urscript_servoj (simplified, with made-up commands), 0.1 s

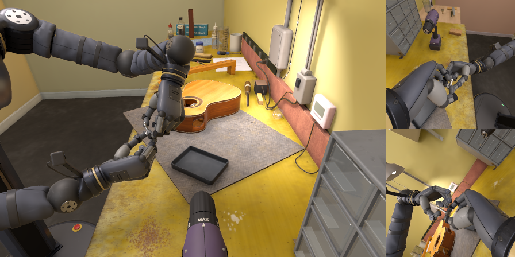R joints 53 8 -84 70 -123 -22 -86, 553 214 159, -18 96 20, 98 18 3, 3, tips 15 33 124, 16 58 126, 7 44 65, -10 42 58, -22 41 53. L joints 54 44 -36 82 95 -88 5, 548 212 171, -47 -38 -80, -79 59 18, 7, tips 18 -31 106, 18 -63 108, 6 -43 74, -10 -40 66, -21 -39 59. Torso joints 771. Camera 925 -146 495, -47 70 -53, 84 53 -4
right: servoj([0.9267, 0.1397, -1.4621, 1.2179, -2.1507, -0.3888, -1.5016])
right: rq_move(247)
right: set_thumb([0.015, 0.033, 0.124])
right: set_index([0.016, 0.058, 0.126])
right: set_middle([0.007, 0.044, 0.065])
right: set_ring([-0.010, 0.042, 0.058])
right: set_little([-0.022, 0.041, 0.053])
left: servoj([0.9456, 0.7593, -0.6357, 1.4242, 1.6523, -1.5277, 0.0829])
left: rq_move(237)
left: set_thumb([0.018, -0.031, 0.106])
left: set_index([0.018, -0.063, 0.108])
left: set_middle([0.006, -0.043, 0.074])
left: set_ring([-0.010, -0.040, 0.066])
left: set_little([-0.021, -0.039, 0.059])
set_torso([0.771])

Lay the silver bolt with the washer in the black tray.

right: rq_move(254)
right: set_thumb([0.016, 0.038, 0.123])
right: set_index([0.017, 0.052, 0.123])
right: set_middle([0.006, 0.044, 0.066])
right: set_ring([-0.010, 0.041, 0.058])
right: set_little([-0.021, 0.040, 0.054])
left: rq_move(252)
left: set_thumb([0.018, -0.035, 0.106])
left: set_index([0.019, -0.058, 0.108])
left: set_middle([0.006, -0.043, 0.073])
left: set_little([-0.021, -0.039, 0.060])
